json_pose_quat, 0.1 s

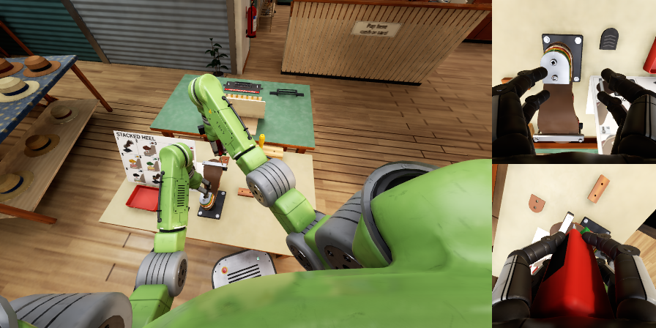R 535 -32 329, -1 0 -100, -100 -10 1, 20, tips 20 -18 146, 18 18 145, -18 17 145, -18 -18 145. L 438 104 197, 0 1 -100, 43 90 1, 71, tips 18 44 146, 18 -44 146, -18 -44 147, -18 44 146. Base. Camera 101 -20 857, 52 -16 -84, -28 -96 0
{"right": {"position": [0.535, -0.032, 0.329], "rotation": [0.002, 0.741, -0.671, -0.002], "gripper": 0.020, "thumb": [0.020, -0.018, 0.146], "index": [0.018, 0.018, 0.145], "middle": [-0.018, 0.017, 0.145], "ring": [-0.018, -0.018, 0.145]}, "left": {"position": [0.438, 0.104, 0.197], "rotation": [0.001, -0.221, -0.975, -0.005], "gripper": 0.071, "thumb": [0.018, 0.044, 0.146], "index": [0.018, -0.044, 0.146], "middle": [-0.018, -0.044, 0.147], "ring": [-0.018, 0.044, 0.146]}, "base": [0.000, 0.000, 0.000]}

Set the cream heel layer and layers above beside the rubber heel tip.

{"right": {"position": [0.560, -0.053, 0.331], "rotation": [-0.003, 0.692, -0.721, 0.000], "gripper": 0.005, "thumb": [0.019, 0.004, 0.136], "index": [0.018, -0.014, 0.129], "middle": [-0.015, -0.014, 0.128], "ring": [-0.018, 0.014, 0.129]}, "left": {"position": [0.427, 0.077, 0.170], "rotation": [0.001, -0.221, -0.975, -0.001], "gripper": 0.072, "index": [0.018, -0.043, 0.147], "middle": [-0.018, -0.043, 0.147], "ring": [-0.018, 0.044, 0.147]}}
